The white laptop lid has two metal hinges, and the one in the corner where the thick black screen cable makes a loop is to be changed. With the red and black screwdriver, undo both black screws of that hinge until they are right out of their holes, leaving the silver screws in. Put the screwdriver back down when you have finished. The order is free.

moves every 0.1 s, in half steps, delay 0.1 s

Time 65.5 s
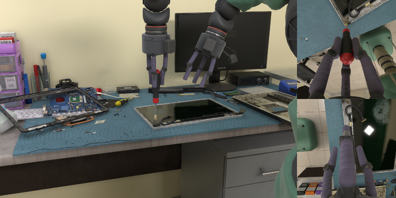C516 R537552490459591490434477571051e607469425 L506550479499600507596499526025e513455393

L501510498501454498500
L500510500503410495500
L499510502502374492500
L499510502503356490500
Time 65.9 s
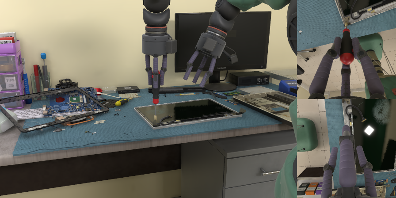C516 R537552490459591490434477571051e607469425 L506551480498600507585498552025e513456394

L498510499503350490500
L496510498504348488500
L496510498504346488500
L497510496503346490500
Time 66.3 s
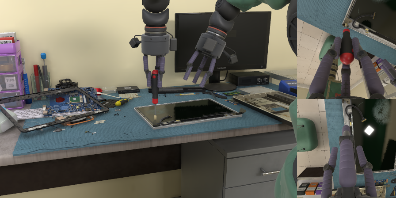C516 R537552490459591490434477571051e607469425 L505551480499600508521493598025e513457394

L497510496503346490500
L497510496503346490500
L498510495503346490500
L498510495503346490500
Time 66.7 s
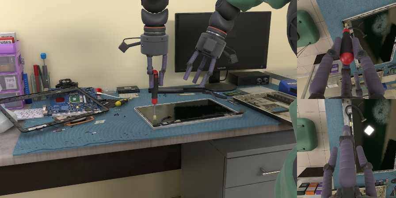C516 R537552490459591490434477571051e607469425 L505551480498600508441493580025e513457394

L499510493501348489500
L499510493502348488500
L499510493504346488500
L502510492503346490500
